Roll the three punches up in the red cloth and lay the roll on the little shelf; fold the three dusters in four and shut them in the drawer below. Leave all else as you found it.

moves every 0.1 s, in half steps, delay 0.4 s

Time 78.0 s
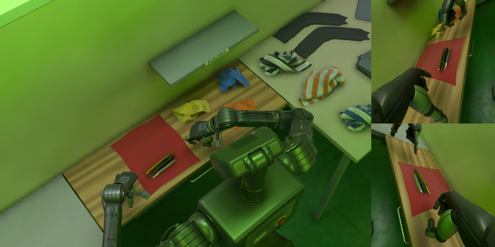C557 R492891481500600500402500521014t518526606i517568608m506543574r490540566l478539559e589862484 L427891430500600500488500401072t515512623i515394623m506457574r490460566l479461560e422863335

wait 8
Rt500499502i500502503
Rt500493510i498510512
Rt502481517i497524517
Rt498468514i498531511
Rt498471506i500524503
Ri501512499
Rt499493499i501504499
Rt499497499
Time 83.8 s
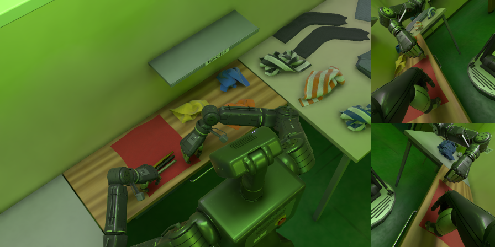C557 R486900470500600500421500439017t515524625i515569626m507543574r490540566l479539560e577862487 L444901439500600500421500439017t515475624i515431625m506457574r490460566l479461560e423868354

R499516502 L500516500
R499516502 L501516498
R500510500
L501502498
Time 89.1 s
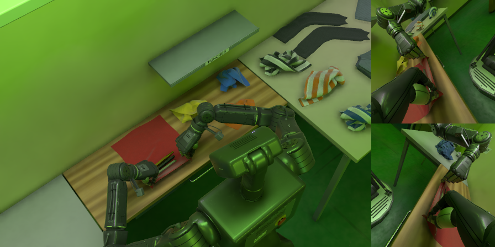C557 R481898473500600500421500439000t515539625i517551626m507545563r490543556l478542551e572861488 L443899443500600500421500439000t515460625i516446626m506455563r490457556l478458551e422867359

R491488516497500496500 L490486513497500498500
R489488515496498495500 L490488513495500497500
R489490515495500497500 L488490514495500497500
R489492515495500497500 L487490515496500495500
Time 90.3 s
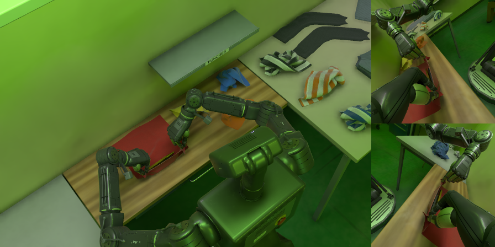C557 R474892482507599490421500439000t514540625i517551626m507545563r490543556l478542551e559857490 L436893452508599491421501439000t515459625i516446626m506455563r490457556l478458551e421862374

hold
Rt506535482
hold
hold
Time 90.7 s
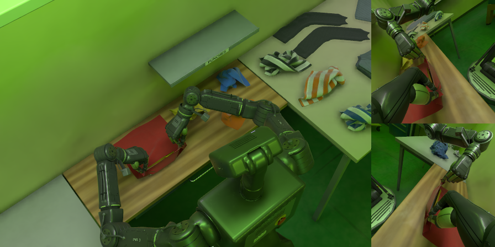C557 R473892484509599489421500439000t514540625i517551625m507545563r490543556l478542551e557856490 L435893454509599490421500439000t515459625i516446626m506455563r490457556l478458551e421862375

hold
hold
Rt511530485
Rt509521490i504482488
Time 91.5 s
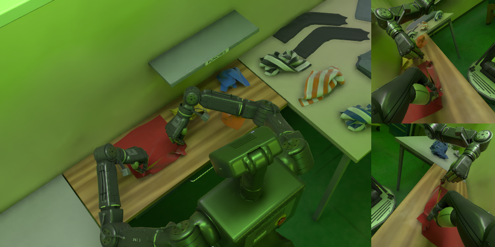C557 R473892484509599489421500439000t509554619i519536619m506546563r490543556l478542551e558856490 L435893453508599490421500439000t515459625i516446626m506455563r490457556l478458551e421862375

Ri498511504m500498508r500498507l501498506
Rm500498508r500499506l501498505
Rt507495502m500499506r500499504l500499504
Rt507495502i500507503r500499503
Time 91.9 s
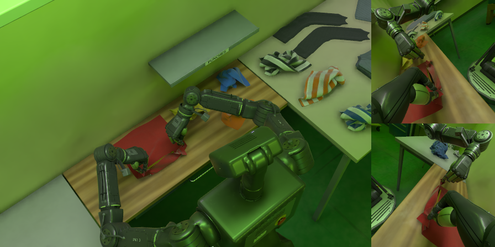C557 R473892484509599489421500439000t507549622i518543623m506545564r490542558l478541553e558856490 L435893453508599490421500439000t515459625i516446626m506455563r490457556l478458551e421862375

hold
Rt506495502m500500502r500500501
Rt506499501i500504502m500500501
Ri501504502m500500498r500501498l500500498
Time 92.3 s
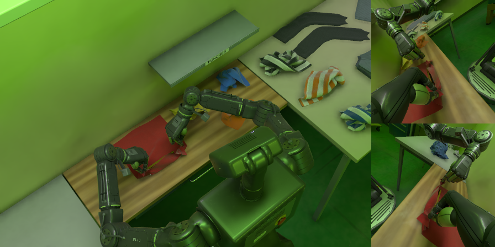C557 R473892484508599489421500439000t507548622i518543623m506543572r490540565l479539559e558856490 L435893453508599490421500439000t515459625i516446626m506455563r490457556l478458551e421862375

Rt506499501m500500497r500500497
Rt505494502i500508503r500500498
Rt504494502i500508503m499500500r499500500l501500500
Rm500500502r500500502l501500501
Rl500500502
Rt503495501m500500502r500500502
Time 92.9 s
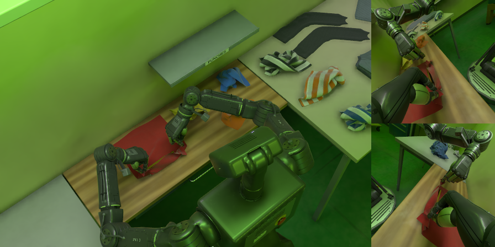C557 R473892484508599489421500439000t509549622i520543623m506544572r490540563l478539557e558856490 L435893453508599490421500439000t515459625i516446626m506455563r490457556l478458551e421862375

Rl500500501
Ri501506502
Ri501505502
Rt503498501i501504501
R501496498500502500500i501503501m500500499r500500499
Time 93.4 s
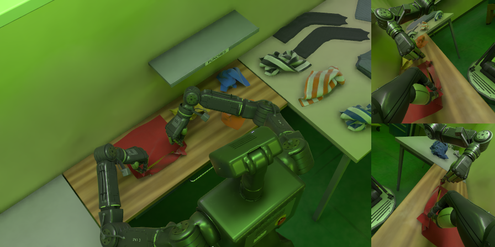C557 R473892484508599489421500439000t508547621i520545624m506544574r490540566l478539559e558856490 L435893453508599490421500439000t515459625i516446626m506455563r490457556l478458551e421862375

R499494497503510499500t503501500i501500500m500500498r500500498l500500499
R496492495505518498500m500500497r500500497l500500498
R494492494506526497500m500500497r500500497l501500497e510492506
R492490493507532495500m500500497e509490508
R492486493509532496500r500501498l500501498e506494506
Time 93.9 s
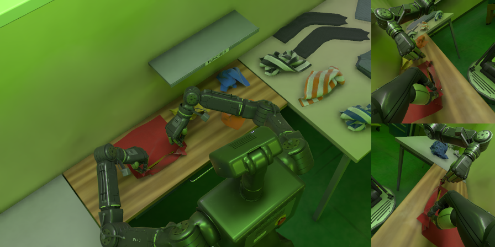C557 R473892484508599489420500440000t509546622i521548625m506544573r490540565l479539559e558856490 L435893453508599490421500439000t515459625i516446626m506455563r490457556l478458551e421862375

R492488493509532496500
R492488493509532496500m500500499
R492488493509532496500
R491488492509532496500
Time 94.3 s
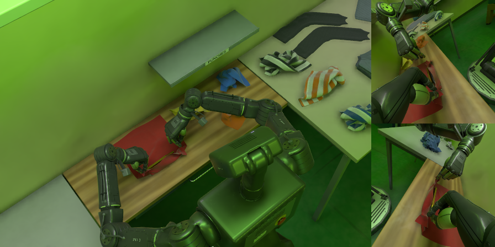C557 R471890483510599492410505457000t510546622i521547625m506544569r490540562l479539556e560855491 L435893453508599490421500439000t515459625i516446626m506455563r490457556l478458551e421862375

R491488492509530496500
R492488493506526497500
R494490494506524497500
R497494496505518498500
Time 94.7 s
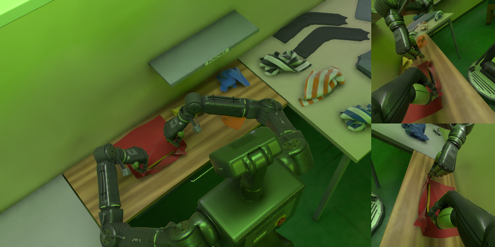C557 R469888482511599496403510480000t510546622i521547625m506544568r490541561l478540555e560854491 L435893453508599490421500439000t515459625i516446626m506455563r490457556l478458551e421862375

R499496497504512497500
R501496498
hold
R501498498
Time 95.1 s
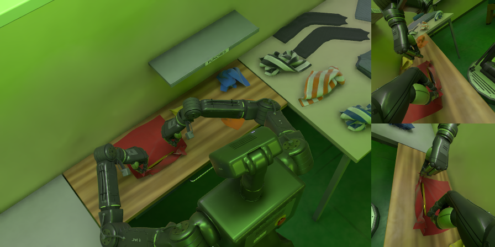C557 R467886481513599499401513500000t510546622i521547625m506544568r490541561l478540555e558854491 L435893453508599490421500439000t515459625i516446626m506455563r490457556l478458551e421862375

hold
hold
hold
hold
R501498498
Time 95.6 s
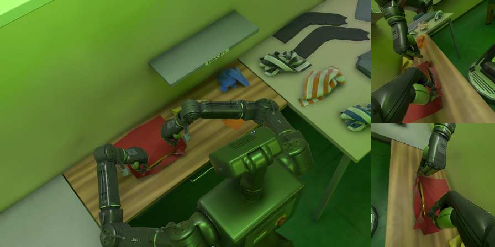C557 R467886481514599500401514504000t510546622i521547625m506544568r490541561l478540555e557853491 L435893453508599490421500439000t515459625i516446626m506455563r490457556l478458551e421862375

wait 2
Rt501501500
Rt501497501i500504501m500500501
Rt501484504i500518504m500500515
Rt500469504i504539504m499513540r500500502l501500501
Rt502456502i504546500m499544552l500500502
Rt503460498i504538496m501555538r500501503
Rt503473497i501522495m501542515r500500502l500500502
Rm501520501r500500502
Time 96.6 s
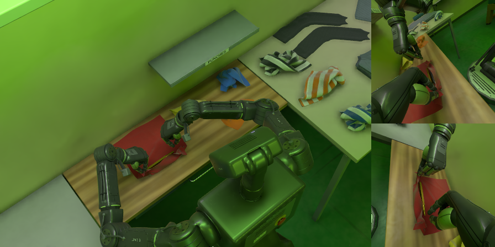C557 R467886481514599500401514504009t510531625i522567629m506543587r490541561l478540555e557853491 L435893453508599490421500439000t515459625i516446626m506455563r490457556l478458551e421862375

Rt501493498i499503499m500512500
Rt501496499r500499501l500500501
R501498498500502500500t501514501i499491500m500488500r500499501l501499501
R497500496500506500500t501517502i499488501m500489500
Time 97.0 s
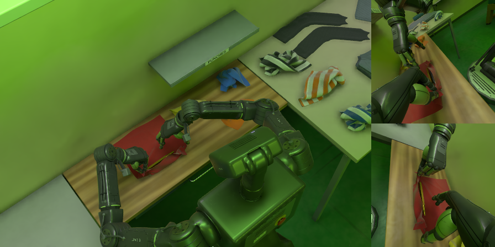C557 R467886481514599500401514504094t513491624i525603625m506598625r490541564l478540558e557853491 L435893453508599490421500439000t515459625i516446626m506455563r490457556l478458551e421862375

R496500495500510500500t501515501i499488500m500489500
R494500494499512497500t501512500i500489500m500488500
R492500493499514497500t500512500i500489500m500488500
R491502492499516497500t500513500i500488500m500488500
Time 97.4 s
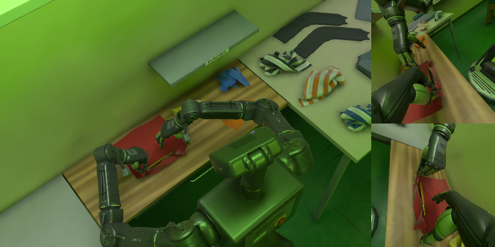C557 R467886481514599499401514506079t514500624i524595626m506594626r490540566l479539559e556854491 L435893453508599490421500439000t515459625i516446626m506455563r490457556l478458551e421862375

R492502493499516497500t500510500i500489500m500488500
R492502493499516497500t500501500i500499500m500498500
R492502493499516497500t501511498i499494499m500493498r500500498l500500499
R491500492499516497500t500500499i500498500m500498500r500500501l500500501
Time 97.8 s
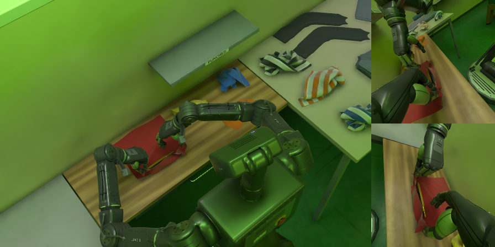C557 R465887479516599497403516516051t515515625i524581626m506581626r490540566l479539559e553854490 L435893453508599490421500439000t515459625i516446626m506455563r490457556l478458551e421862375

R492500493499514497500t501511498i499492499m500492498r500500499l500500499
R492500493499514497500t500497501i500498501m500500501r500500501l500500501
R491502495499516497500t500505500i500497500m500498500r500500499l500500499
R491502495499516497500t499495501i501501500m500502501r500500501l500500501
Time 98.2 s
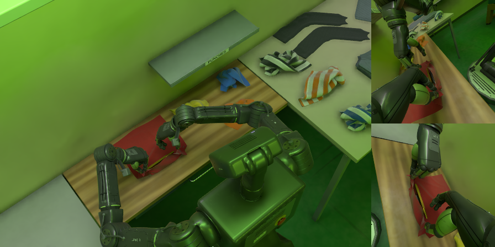C557 R463887478517598494406518527034t515524624i523574625m506573625r490540565l479539559e550855489 L435893453508599490421500439000t515459625i516446626m506455563r490457556l478458551e421862375

R492500493499516497500
R492500493501516498500
R492500493499516497500
R492502493499514497500
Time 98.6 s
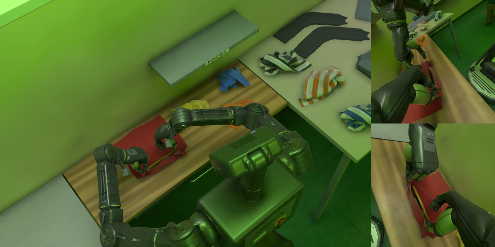C557 R461888477519598491410521537030t515526624i524571625m506571625r490540565l479539559e546855487 L435893453508599490421500439000t515459625i516446626m506455563r490457556l478458551e421862375

R492502493499514497500
R492502493499516497500
R494500494499516497500
R494500494499512497500
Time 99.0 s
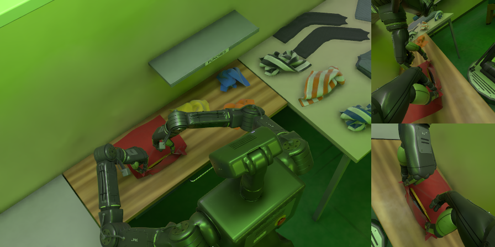C557 R459889476520597488415523547036t515522624i524572625m506572625r490540566l479539560e543856485 L435893453508599490421500439000t515459625i516446626m506455563r490457556l478458551e421862375

R495500497501510498500
R497500498501508498500
R499498497501506498500
hold
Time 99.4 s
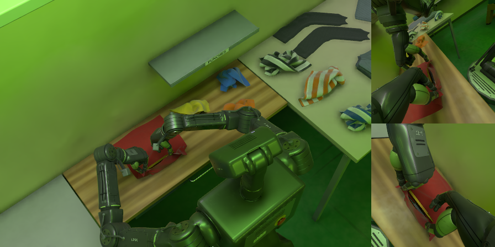C557 R457889474520597485421525556036t515521624i524572625m506572625r490540566l479539560e539856484 L435893453508599490421500439000t515459625i516446626m506455563r490457556l478458551e421862375

hold
R503498499
hold
R504502497
